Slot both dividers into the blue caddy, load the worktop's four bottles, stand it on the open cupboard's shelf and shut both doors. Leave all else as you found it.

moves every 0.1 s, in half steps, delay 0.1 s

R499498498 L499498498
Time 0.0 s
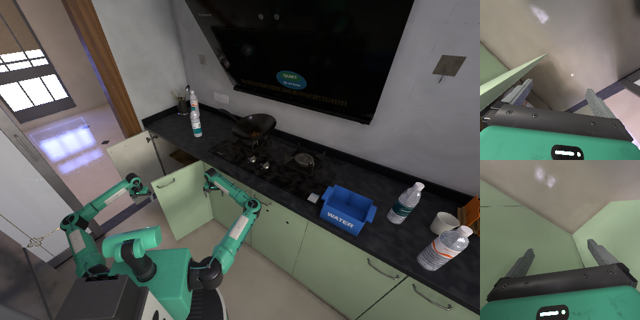C539 R442785497501600499400501494110e508740433 L318778482500600500400500493110e262736409

R496492489
R486482475
R477468457 L502498499
R470460445
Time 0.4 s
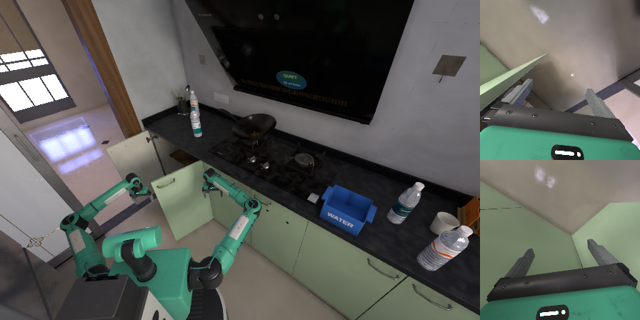C539 R439782492501600500400501494110e509739432 L318778482500600500400500493110e262736409

R470460445
R473468452
R483480468
R492490486
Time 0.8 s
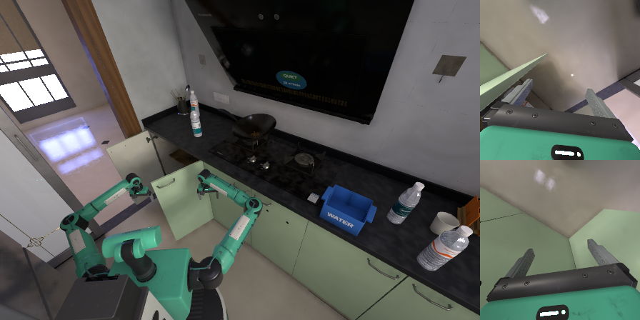C539 R434775483501600500400501494110e510737432 L318778482500600500400500493110e262736409

R499496496
hold
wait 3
R502496499
hold
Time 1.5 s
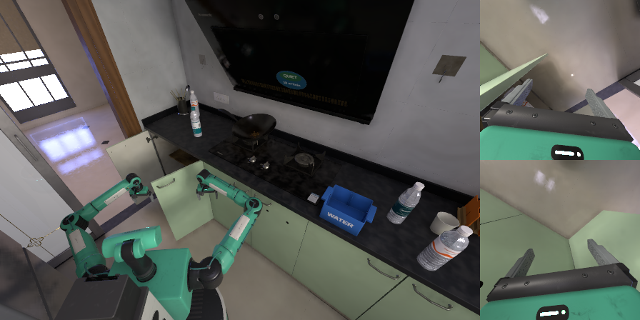C539 R434775482501600499400501494110e510736432 L318778482500600500400500493110e262736409

hold
hold
R499498498 L499496498
R499490498e498488501 L499490498e503492503
R499476498e498476501 L501476497e501480502
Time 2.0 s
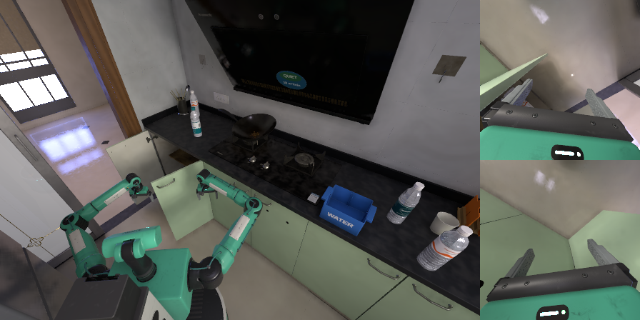C539 R434774482501600499400501494110e510735432 L318777482500600500400500493110e262735409

R501462497e498464501 L502462499e501468502
R501454497e498456501 L500452500e501458502
R502444499e496452501 L500444500e503452503
R500446500e496456501 L501446497e503456503
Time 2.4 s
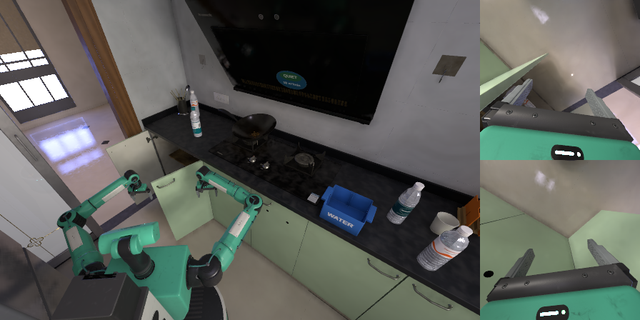C539 R434765482501600500400501494110e510726432 L318768482500600500400500493110e262727409

R499456498e496464501 L501456497e501464502
R499458498e496462501 L499458498e501462504
R501456497e498458501 L500454500e501456502
R501452497e498456501 L501452497e503454503
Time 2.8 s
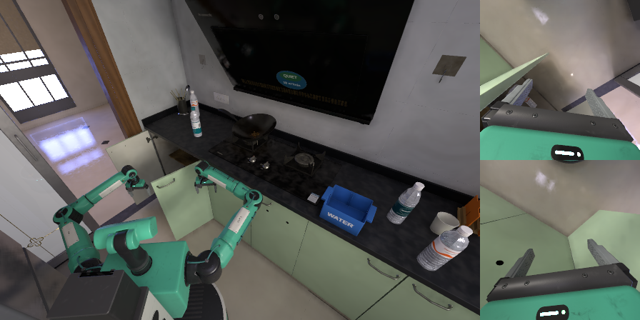C539 R434755482501600500400501494110e510717432 L318758482500600500400500493110e262718409

R502462499e498464501 L501460497e501462502
R500458500e496462501 L499458498e501464504
R499454498e496456501 L500454500e501456502
R499452498e496456501 L502454499e504454505
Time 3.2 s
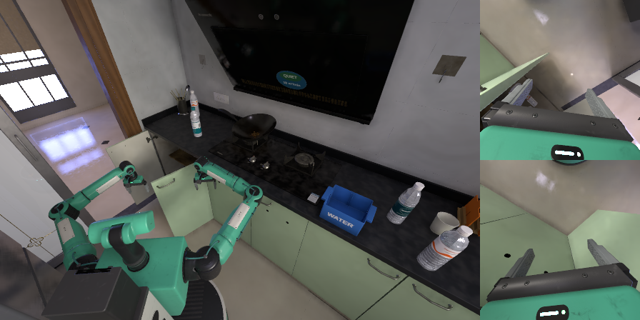C539 R434746482501600500400501494110e510709432 L318749482500600500400500493110e262709409

R501460497e498462501 L502460499e501460502
R502470499e498464501 L499468498e501466502
R501482497e498478501 L499480498e501478502
hold
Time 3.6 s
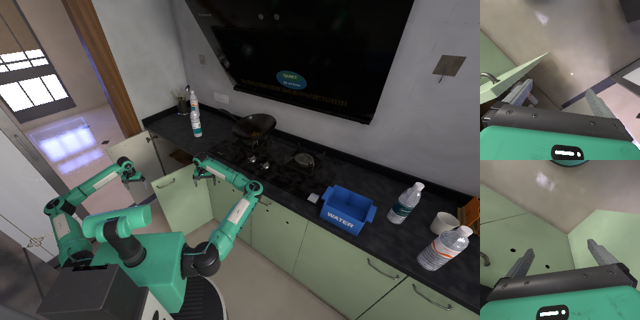C539 R434740482501600500400501494110e510702432 L318743482500600500400500493110e262703409

hold
R500498500
hold
hold
R501496497
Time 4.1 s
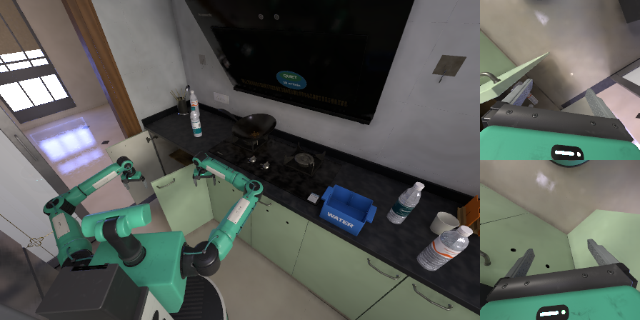C539 R434740482501600500400501494110e510701432 L318743482500600500400500493110e262702409

R501492497e496494501 L501492497e501496504
R499484498e496486501 L501484497e501490504
R499476498e496480501 L499476498e501478502
R501472497e496476501 L499472498e501474502
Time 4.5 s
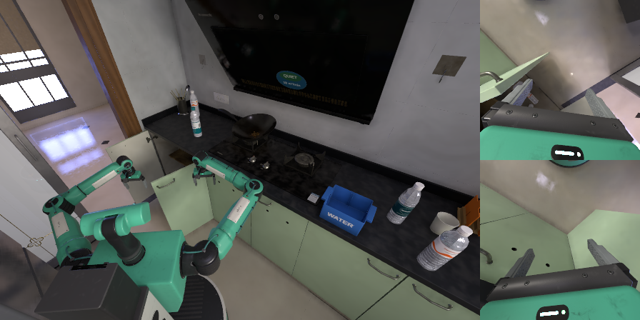C539 R434738482501600500400501494110e510700432 L318741482500600500400500493110e262700409

R502464499e496468501 L500464500e504466505
R502458499e496464501 L502458499e504464505
R499454498e496460501 L501452497e504462505
R499450498e494458502 L501448497e501458504
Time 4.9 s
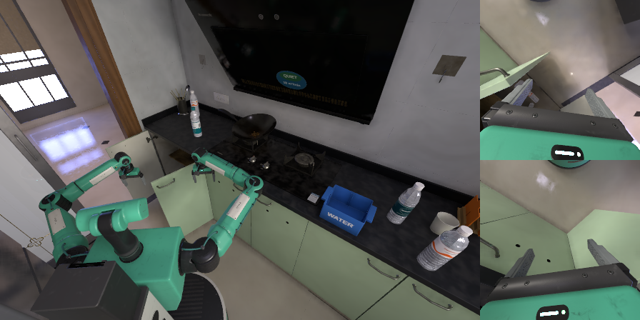C539 R434729482501600499400501494110e510691432 L318732482500600500400500493110e262691409

R499448498e496456501 L499448498e501456504
R501452497e496456501 L500450500e501454504
R501454497e496456501 L501454497e501454504
R502452499e496456501 L501452497e501454504
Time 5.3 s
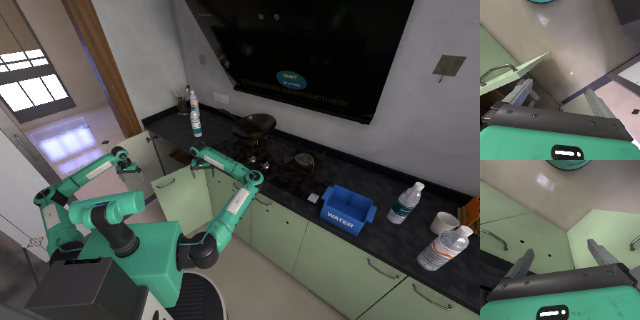C539 R434721482501600500400501494110e510684432 L318723482500600500400500493110e262684409

R502448499e496454501 L501450497e501454504
R499450498e496454501 L499450498e501454504
R499450498e496452501 L501450497e503454503
R499458498e496460501 L500456500e504462505
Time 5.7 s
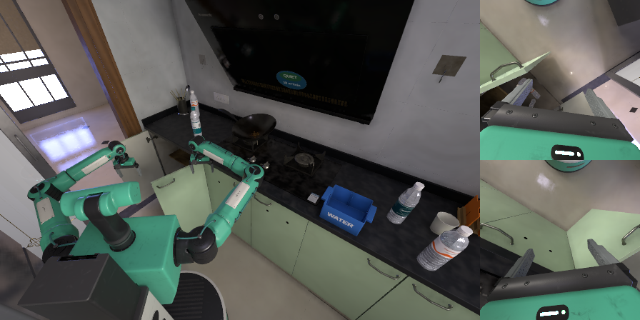C539 R434709482501600499400501494110e510671432 L318712482500600500400500493110e262672409

R501460497e496464501 L502460499e504464505
R501464497e496466501 L501464497e501468504
R501460497e496464501 L501460497e501464504
R501456497e496460501 L499454498e501460504
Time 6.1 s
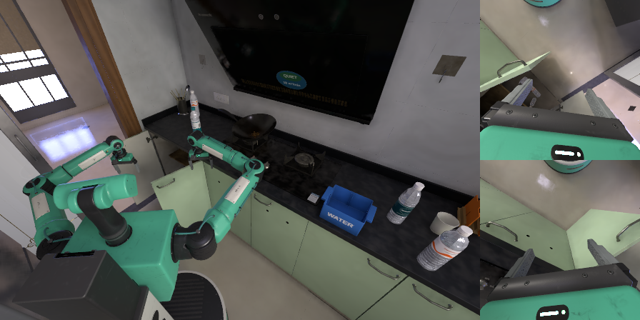C539 R434701482501600499400501494110e510664432 L318705482500600500400500493110e262664409

R501452497e496456501 L499450498e504452505
R501456497e496460501 L501456497e501458504
R500454500e496458501 L501456497e501458504
R500452500e496454501 L501452497e504456505
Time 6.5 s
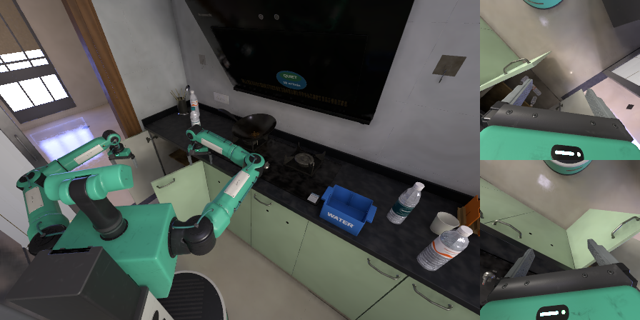C539 R434693482501600500400501494110e510657432 L318696482500600500400500493110e262657409

R499456498e496458501 L499456498e504458505
R501460497e496464501 L499458498e504464505
R501462497e497468503 L502462499e504466505
R501460497e497464503 L502460499e504462505
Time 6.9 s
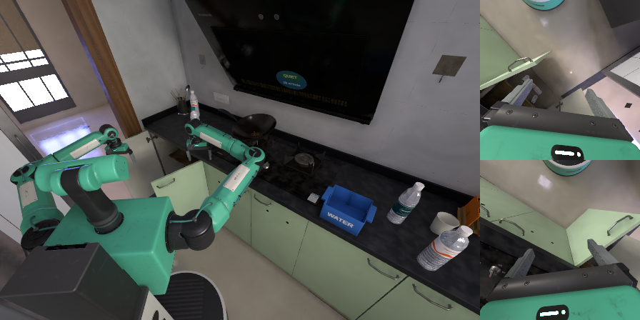C539 R434684482501600499400501494110e510646432 L318687482500600500400500493110e262646409

R501456497e496456501 L501456497e501456504
R501452497e496454501 L500452496e501456502
R501450497e496456501 L501450497e503456503
R499458498e494462502 L500458500e504462505
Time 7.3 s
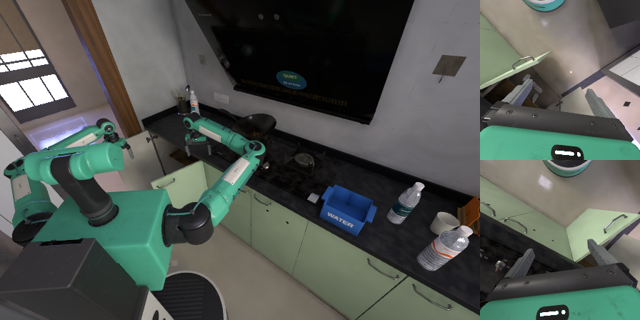C539 R434674482501600500400501494110e510636432 L318677482500600500400500493110e262637409

R499462498e495466504 L500460500e504466505
R499458498e497462503 L501458497e503462503
R501454497e496456501 L501454497e501456504
R501452497e496454501 L500452496e501454504
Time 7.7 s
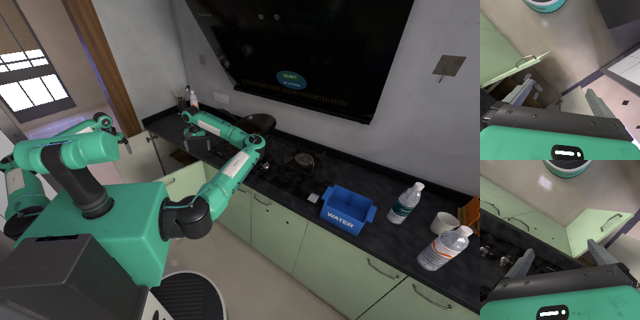C539 R434667483501600500400501494110e510631432 L318670482500600500400500493110e262631409

R501452497e496454501 L501452497e503454503
R501458497e496462501 L501458497e504462505
R501462497e497466503 L499460498e504466505
R502458499e497460503 L501456497e504460505
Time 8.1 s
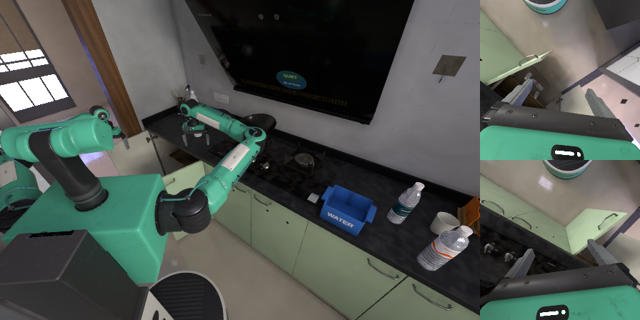C539 R434658482501600499400501494110e510621432 L318661482500600500400500493110e262622409

R501450497e496454501 L501450497e504454505
R501454497e496458501 L501456497e504458505
R501458497e495462504 L501458497e504462505
R499460498e495460504 L499458498e504460505
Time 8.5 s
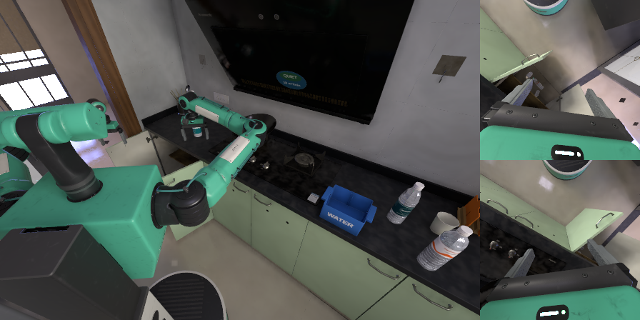C539 R434648482501600500400501494110e510610432 L318651482500600500400500493110e262611409

R499462498e497460503 L501460497e503458503
R500468496e496464501 L501468497e501464504
R501474497e496474501 L501474497e505474507
R501480497e496484501 L501480497e504484505
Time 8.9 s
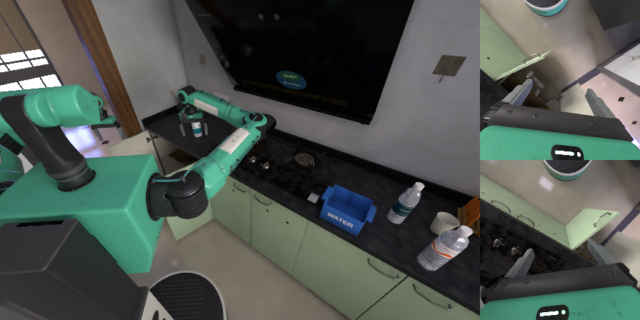C539 R434642482501600499400501494110e510604432 L318645482500600500400500493110e262604409

R501486497e494492502 L501486497e505492507
Le503494503
hold
hold
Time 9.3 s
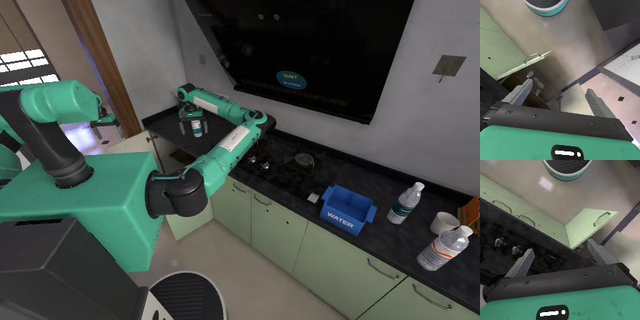C539 R434640482501600499400501494110e510602432 L318643482500600500400500493110e262602409

hold
R509478490508488503460 L510482492498512488460
R519456482516476509460 L521464481495526476460
R527432477524464512460 L536446467495538464460
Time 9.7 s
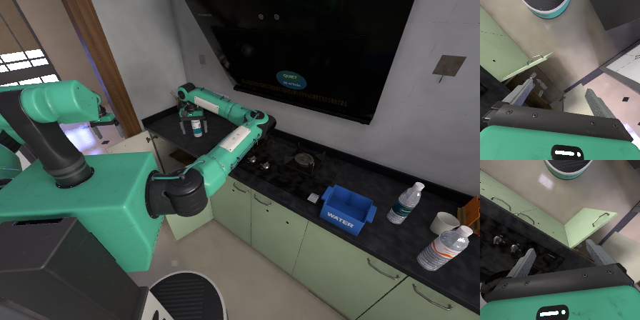C539 R435638482499600503401499488094e511601431 L319641482506600499400506499098e261602408

R530418478529456514460 L550438453494544455460
R521406492533452513476 L567440440495544453471
R511402511537452512500e532478471 L580450430496540456500
R501404530537454507500e515476483 L587462426498534462500
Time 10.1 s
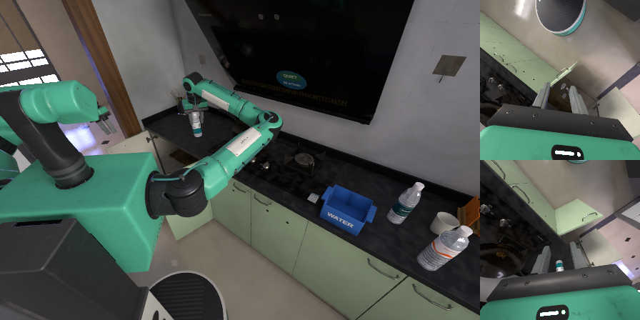C539 R440621479486597522410496457040e522598423 L331630471534594490411535527040e259604406

R499406543539456506500e507482491 L588472423499528468500
R507412551540456504500 L590480422500524472500
R515416556542456503500 L592482422501520474500
R519430550539464500500 L593486419503518475500
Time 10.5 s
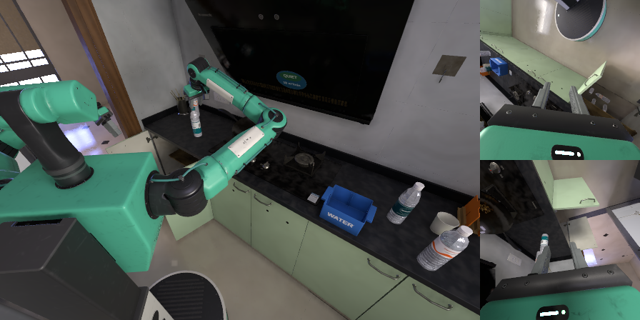C539 R441600491469585543431511429040e526594419 L351624454552583481429555545040e258609405

R517448538530472501500 L591486418503518475500e507516508
R509470522519484499500 L585486416504518473500
R503488507 L575484411505520468500
L546484403509526456500
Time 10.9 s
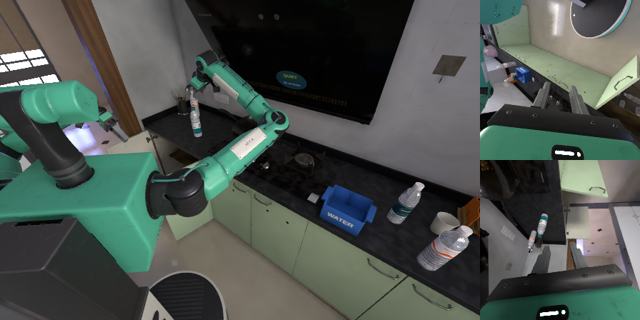C539 R443593497463579550441522422040e527595418 L369621437564573476448564556040e259613406

L515482400512528448500
L488486423511520457500
L474490450509514469500
L471492468508512476500e486570458
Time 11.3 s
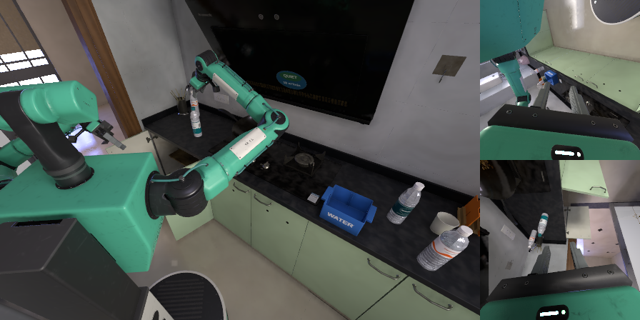C539 R443593496464578550441522422040e527595418 L369619422579554470477570568040e252623395

L470492471507512478500e513612472
L468494472507510478500e536642477
L462494468508510476500e556658474
L456492463509512473500e583664477
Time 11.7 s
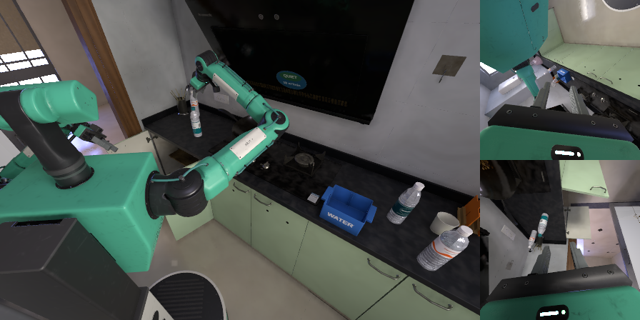C539 R443593497464579550441522422040e527595418 L362617416585542467494568573040e257649388

L463496471507510478500e575624482
L483500485e542560492
hold
hold
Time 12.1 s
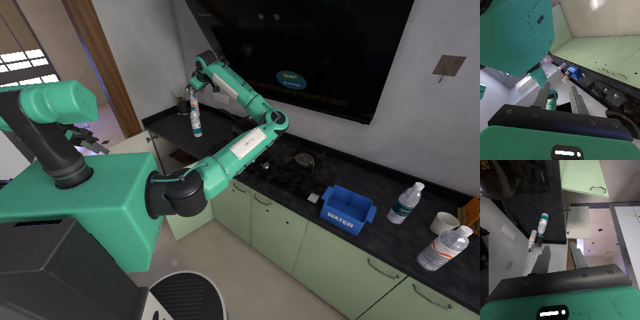C539 R443593496464579550441522422040e527595418 L357617413587535465504566575040e266665385

hold
L499498498
hold
R500496494 L499498496
hold
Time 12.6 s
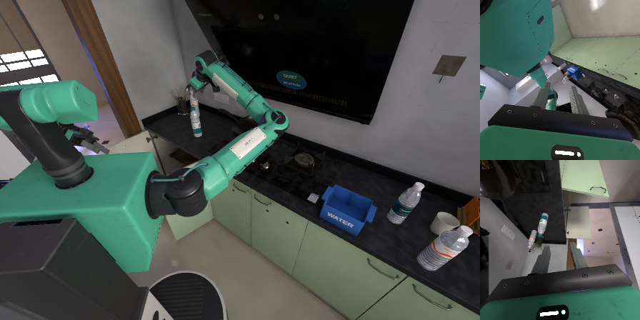C539 R443593496464579550441522422040e527595418 L357617413587535464504566575040e266665386

R499498496501500502500
hold
hold
L498520516495496508490e521516509
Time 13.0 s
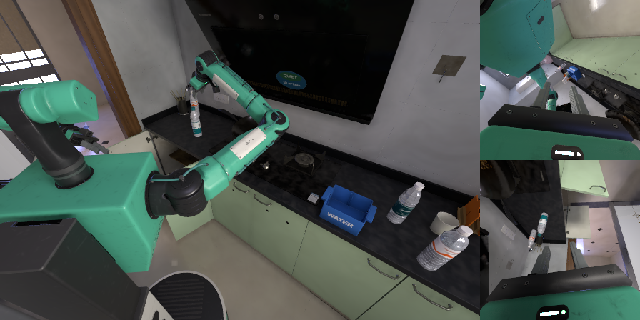C539 R443593496463578550441522423040e527595418 L357616413587535464504566575040e266665386

L497544536488492520500e525516514
L496566555484488530500
L496580568482484537500
L494586573481480540500
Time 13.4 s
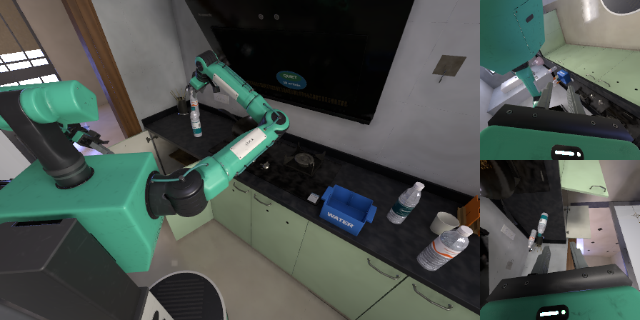C539 R443593496463578550441522423040e527595418 L357627421583545466489572568030e269667387

L492588574482478541500e486468518
L492588574482476541500e489468521
L490588575484474541500
L492586574485472538500
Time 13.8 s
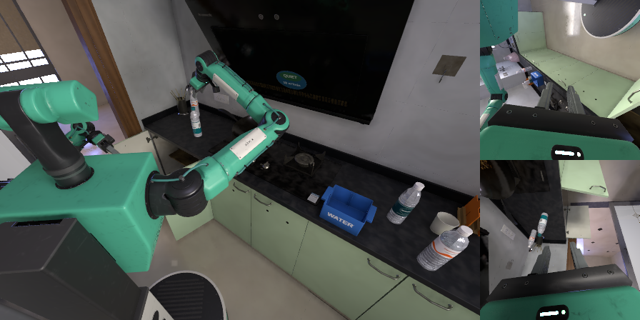C539 R443593496463578550441522423040e527595418 L355646437572562470458574553030e267661391

R501498497 L493586576487472539500
L493586576489470538500
L491586576489468538500
L490586575490466536500
